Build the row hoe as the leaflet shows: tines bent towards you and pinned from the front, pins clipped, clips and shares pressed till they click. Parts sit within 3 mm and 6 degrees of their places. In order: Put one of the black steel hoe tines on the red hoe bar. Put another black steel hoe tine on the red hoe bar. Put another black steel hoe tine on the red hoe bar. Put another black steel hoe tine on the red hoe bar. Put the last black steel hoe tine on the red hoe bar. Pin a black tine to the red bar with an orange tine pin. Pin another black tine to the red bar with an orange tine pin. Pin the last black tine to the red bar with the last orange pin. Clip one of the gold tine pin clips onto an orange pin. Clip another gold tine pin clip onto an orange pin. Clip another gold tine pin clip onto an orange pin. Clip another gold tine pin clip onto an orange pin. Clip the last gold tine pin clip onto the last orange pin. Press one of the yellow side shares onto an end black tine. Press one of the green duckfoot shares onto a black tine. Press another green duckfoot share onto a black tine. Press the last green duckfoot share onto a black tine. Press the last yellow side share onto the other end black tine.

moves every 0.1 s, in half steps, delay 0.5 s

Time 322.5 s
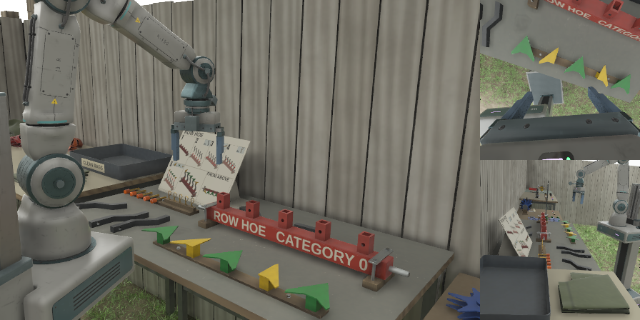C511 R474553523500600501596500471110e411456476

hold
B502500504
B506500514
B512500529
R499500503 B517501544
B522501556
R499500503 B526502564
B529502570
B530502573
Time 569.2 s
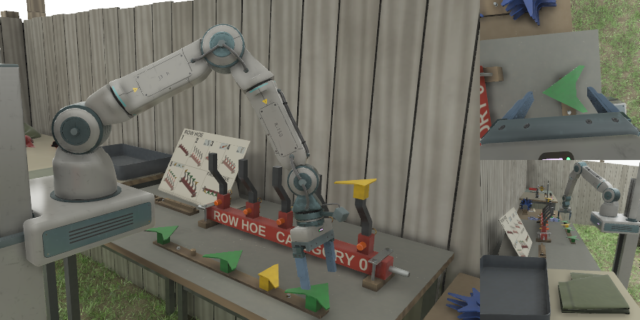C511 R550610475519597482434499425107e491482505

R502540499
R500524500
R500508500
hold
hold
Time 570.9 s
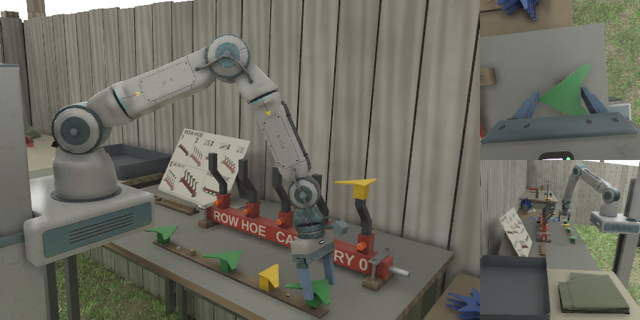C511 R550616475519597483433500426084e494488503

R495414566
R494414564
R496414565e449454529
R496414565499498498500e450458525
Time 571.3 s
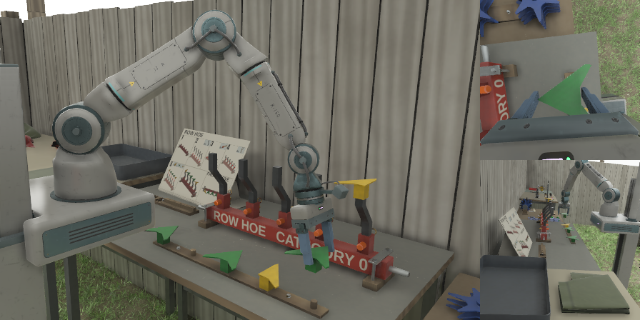C511 R550596482519597483433501426084e486474509

R496414563
R496414565502500499500
R501420566
R506432564
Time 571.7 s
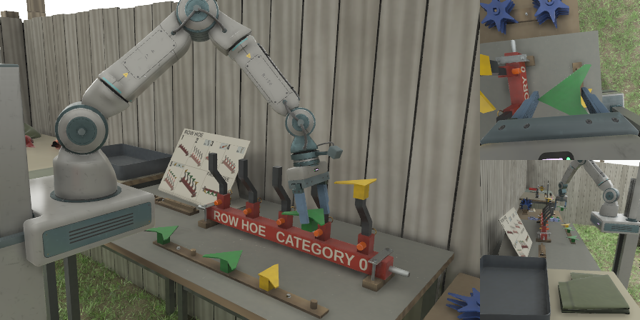C511 R549580495520597484433501425084e475463519

R514452556500498500500
R520476544
R519494527
R512500515
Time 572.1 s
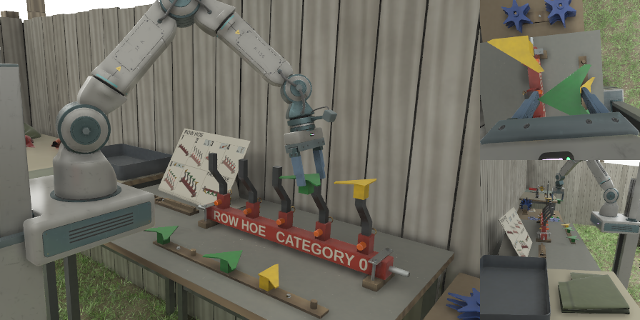C511 R548559511521597484434502425084e464455524

R505500507
hold
R503500501
hold
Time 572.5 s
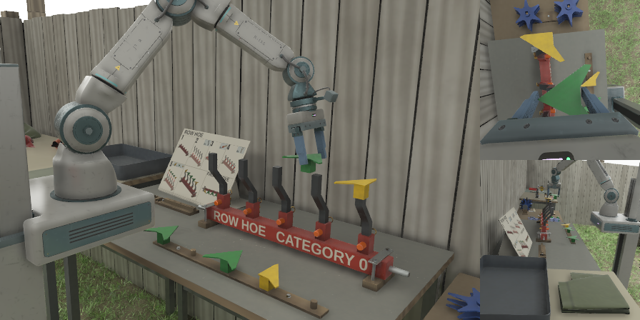C511 R551550522521597485434502425084e460453528

hold
hold
R507498508
R518500519501500497500
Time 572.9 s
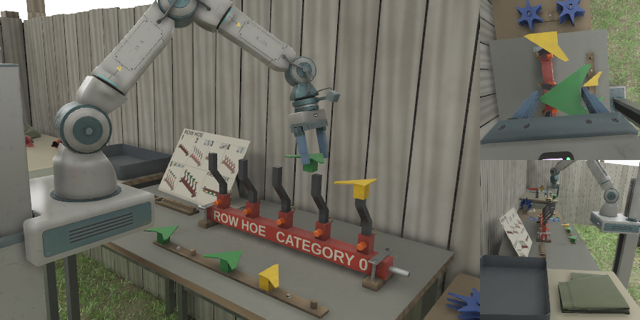C511 R552550523521597485434502425084e461454529

R524504525
R524506525501500497500
R518510519
R510514511
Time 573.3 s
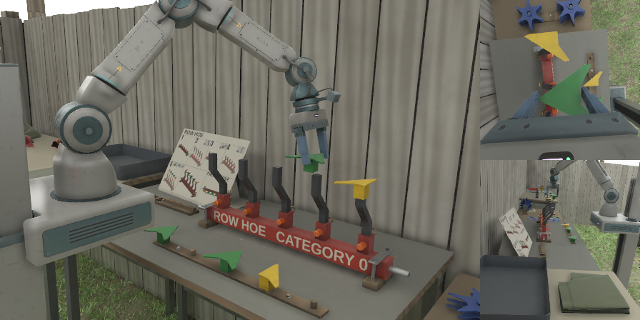C511 R552550524521597485434502425084e462455529

R504510505
R501502502
hold
hold
